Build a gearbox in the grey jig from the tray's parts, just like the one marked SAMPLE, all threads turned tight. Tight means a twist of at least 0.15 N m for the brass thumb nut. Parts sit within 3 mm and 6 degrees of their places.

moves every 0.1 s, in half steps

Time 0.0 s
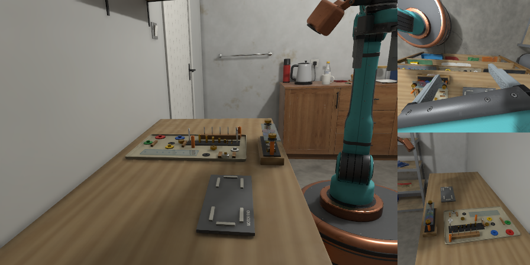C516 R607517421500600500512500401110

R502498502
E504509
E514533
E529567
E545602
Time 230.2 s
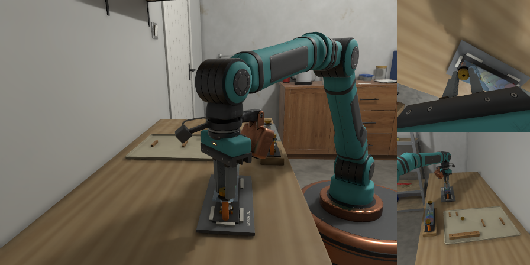C516 R510575376500600500452500588024

R502496501500612500500
R502496501500634500500
R501496502500640500500
R502496502500640500500
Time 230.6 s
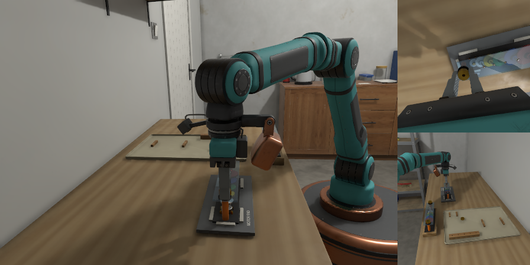C516 R510575376500600500527500596024

R500496502500640500500
R501496502500640500500
R502496503500640500500
R503496503500642500500
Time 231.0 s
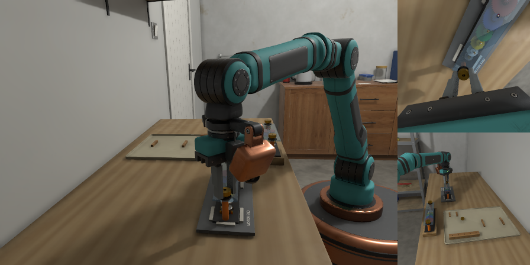C516 R510575376501600500584499554024

R502496504499642502500
R501496503499642502500
R502496502500640500500
R502496502500640500500
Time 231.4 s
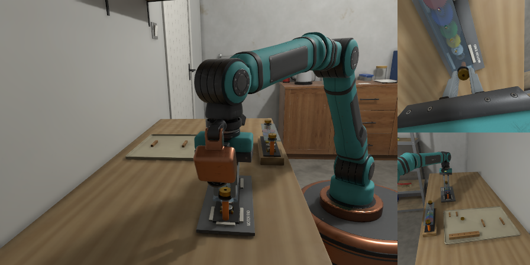C516 R510575376501600500593499464024

R502496501500640500500
R503496501501642502500
R501496502500642500500
R502496501500642500500
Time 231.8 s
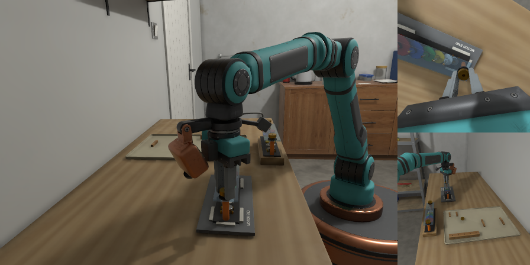C516 R510575376500600500535500406024

R501496503500640500500
R501496502500640500500
R502496502500640500500
R502496502500642500500
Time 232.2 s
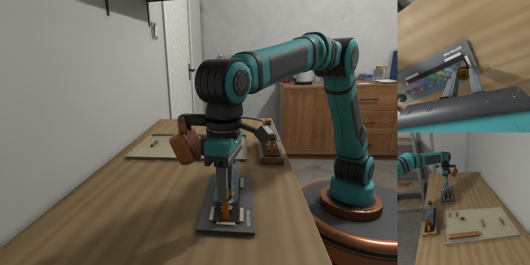C516 R510575376500600500454500411024

R503496501500642500500
R503496501500642500500
R501496501500640500500
R501496503500640500500
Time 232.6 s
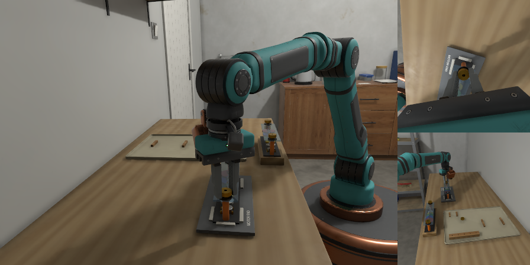C516 R510575376500600500403500474024

R501496503500640500500
R502496502500642500500
R502496502500616500500
R502496501500572500500
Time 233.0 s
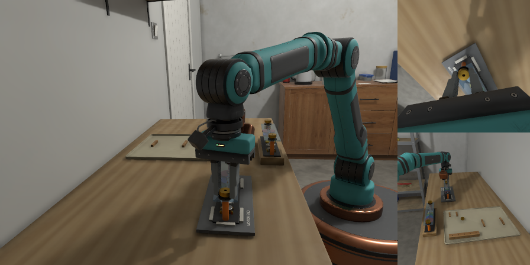C516 R510575376499600500410499543024

hold
R501496502
hold
hold
R501496502500454500510
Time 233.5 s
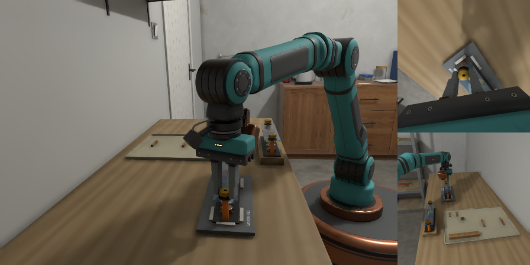C516 R510575376500600500416500555024

R501496502500408500508
R501496502500372500500
R501496502500364500500
R502496502500362500500
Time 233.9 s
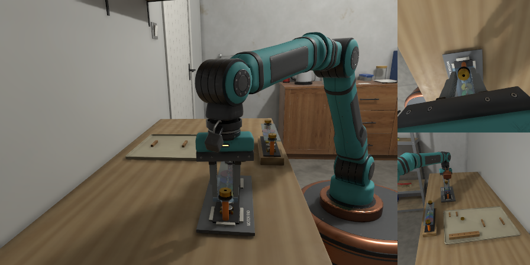C516 R510575376500600500400500496032

R502496502500362500500
R503496503500362500500
R503496504500362500500
R503496502500362500500
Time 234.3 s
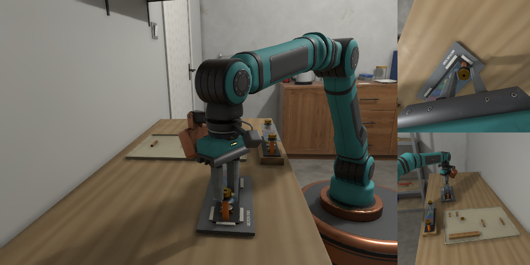C516 R510575376500600500435500424032

R501498502500362500500
R501498502498362501500
R501498502498362501500
R502496502498362500500
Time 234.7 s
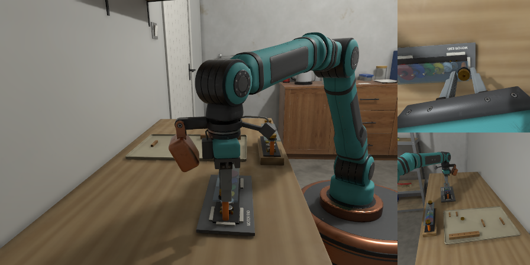C516 R510575376500600500511500401032

R502496502500370500500
R501496503500408500500
R501496503500452500500
hold
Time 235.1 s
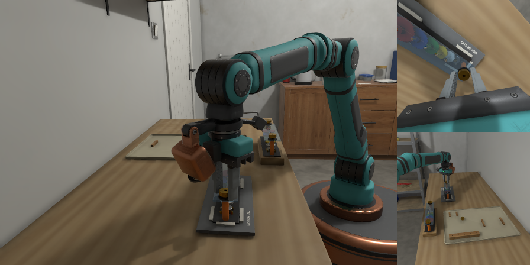C516 R510575376500600500565500424032

hold
hold
R501496501500500500468
hold
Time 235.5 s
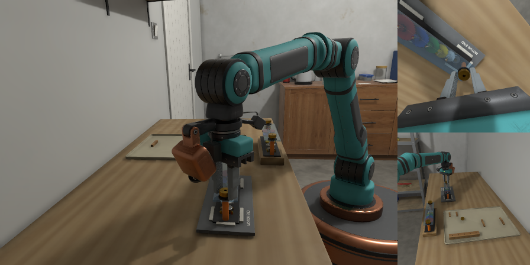C516 R510575376500600500566500425025

hold
hold
R503496503500508500500
R503496503500546500500
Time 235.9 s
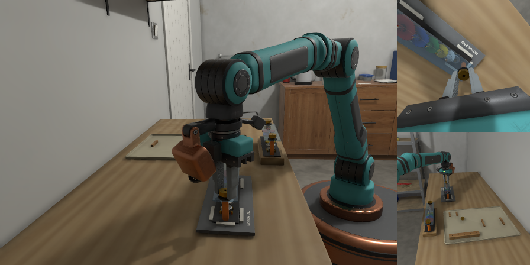C516 R510575376500600500566500425024

R503496503500590500500
R502496501500624500500
R501496503500634500500
R501496503500638500500
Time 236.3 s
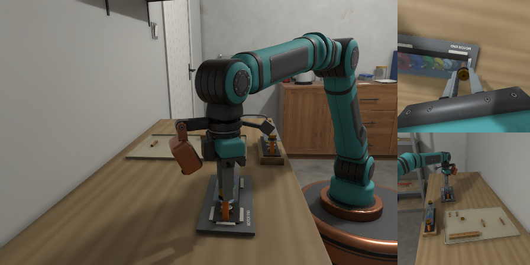C516 R510575376500600500510500401024

R502496502500638500500
R502496502500638500500
R503496501500638500500
R501496502500638500500
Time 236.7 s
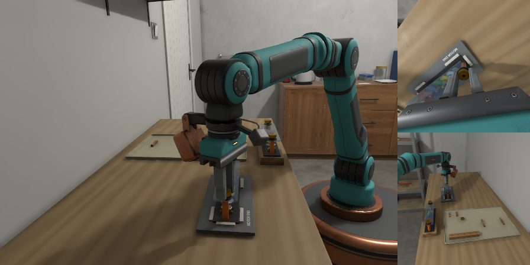C516 R510575376500600500435500424024

R501496502500638500500
R502496501500638500500
R501496503500634500500
R501496502500608500500
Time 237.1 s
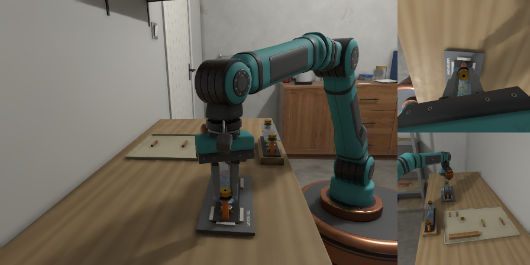C516 R510575376500600500400500495025

R502496502500482500500
hold
hold
hold
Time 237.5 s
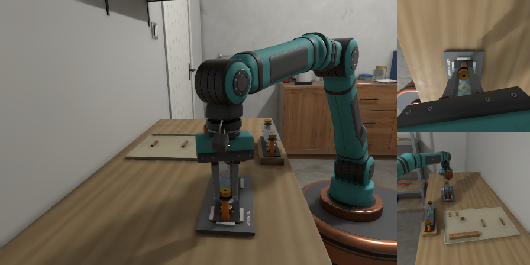C516 R510575376500600500401500490024

hold
R502496502500516500500
R502496502500530500500
R502496502500530500500
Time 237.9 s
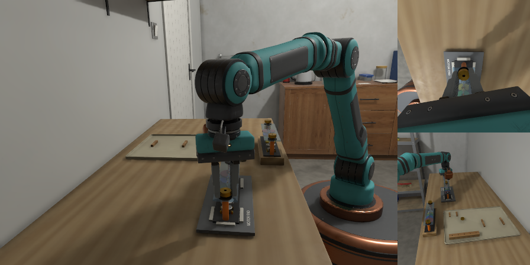C516 R510575376500600500400500495024

hold
hold
hold
R502496502500518500500
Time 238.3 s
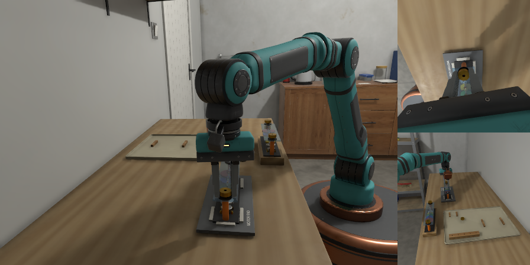C516 R510575376500600500400500502024

R502496502500532500500
R502496502500532500500
hold
hold
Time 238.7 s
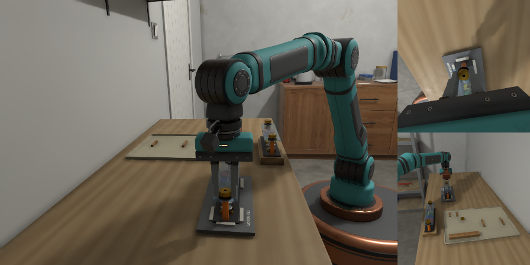C516 R510575376500600500401500516024

hold
hold
R502496502500502500510
R502494502500502500508
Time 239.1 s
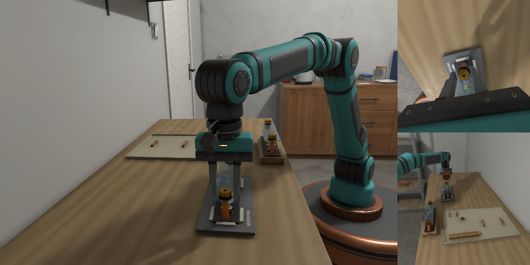C516 R510575376500600500401500517034

hold
R500490502
R501476504498498500500
R500460514498494500500
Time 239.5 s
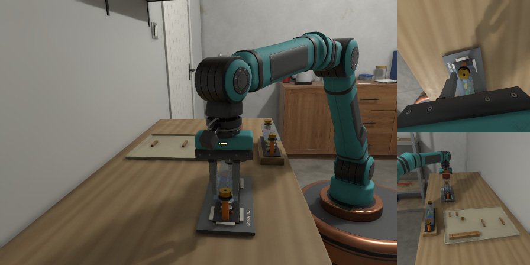C516 R510573376500600500401500517032

R503458550500478500500
R501468591500460500500
R501482623500444500500
R502490638500438500500
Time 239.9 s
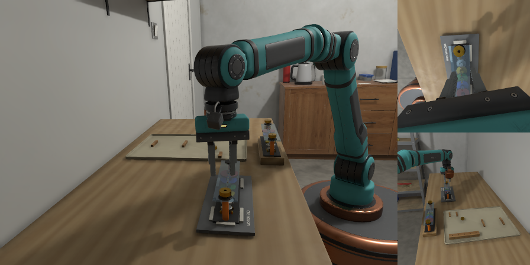C516 R510569391500600499400500493032

R502494640500436500500
R502498641500436500500
R501496639500436500500
R502496641501436503500
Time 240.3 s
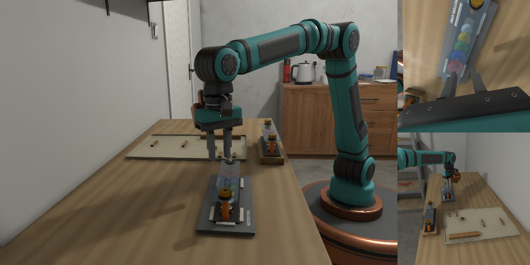C516 R510569414501600499410500457032

R502496640501436503500
R501496641502436501500
R502496641500436500500
R501498641502434501500
